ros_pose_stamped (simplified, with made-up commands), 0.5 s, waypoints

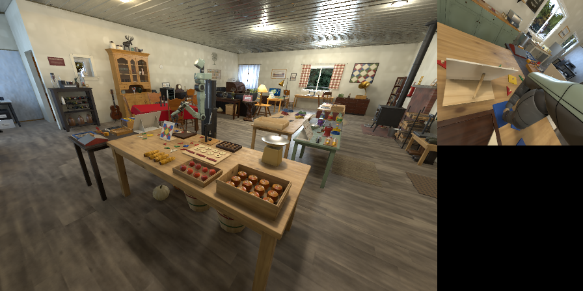R 436 -132 190, 0 -1 -100, 73 -69 1, 0, tips 19 43 149, 21 69 151, 8 53 80, -13 49 72. Base. Camera 1854 1596 756, -76 -53 -38, -59 81 3
pose: {position: {x: 0.4355, y: -0.1322, z: 0.1900}, orientation: {x: 0.918, y: 0.396, z: -0.001, w: 0.006}}
gripper: {position: 0.0000}
thumb: {thumb_x: 0.0190, thumb_y: 0.0426, thumb_z: 0.1489}
index: {index_x: 0.0215, index_y: 0.0690, index_z: 0.1506}
middle: {middle_x: 0.0083, middle_y: 0.0532, middle_z: 0.0801}
ring: {ring_x: -0.0131, ring_y: 0.0495, ring_z: 0.0720}
base: {forward: 0.0000, left: 0.0000, turn_left: 0.000}

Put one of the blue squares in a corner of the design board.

pose: {position: {x: 0.4357, y: -0.1323, z: 0.1422}, orientation: {x: 0.918, y: 0.396, z: -0.001, w: 0.006}}
thumb: {thumb_x: 0.0205, thumb_y: 0.0493, thumb_z: 0.1470}
index: {index_x: 0.0224, index_y: 0.0626, index_z: 0.1488}
middle: {middle_x: 0.0082, middle_y: 0.0525, middle_z: 0.0808}
ring: {ring_x: -0.0131, ring_y: 0.0505, ring_z: 0.0710}
base: {forward: 0.0001, left: 0.0000, turn_left: 0.000}
